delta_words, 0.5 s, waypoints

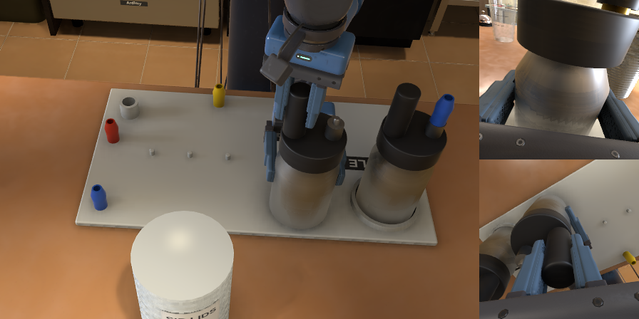R 101 512 520, 0 100 0, -94 0 34, 30. L 129 640 521, -3 8 -100, -100 0 3, 91. Camera 736, 4 76 65, 100 -5 0

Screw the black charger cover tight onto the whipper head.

R right 1 near 1 cw 68 close 29 L down 4 tipaway 0 close 10
